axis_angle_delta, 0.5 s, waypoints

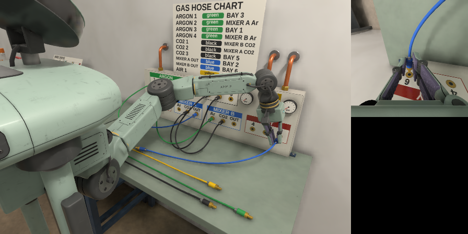R 806 -329 98, 22 -25 -94, -1 97 -26, 15. Base. Camera -8 -458 519, 73 55 -41, 60 -80 -1

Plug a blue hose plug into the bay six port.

position: 0.8 0.1 0.1; gripper: 0.0
